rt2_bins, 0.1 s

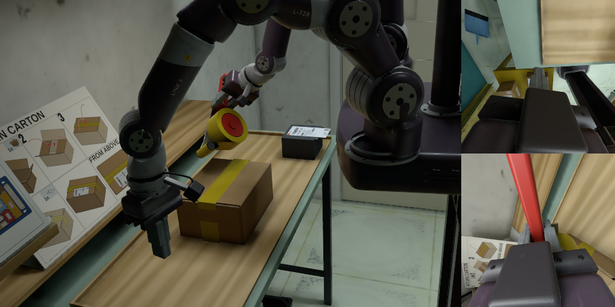R 506 -256 262, 74 -23 -63, -66 -42 -62, 26. L 431 381 223, -1 0 -100, -36 -93 1, 0. Base. Camera 69 1061 740, 28 -87 -41, -96 -26 -9

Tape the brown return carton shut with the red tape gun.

0 126 121 122 145 134 112 211 128 128 128 128 128 128 254 128 128 128
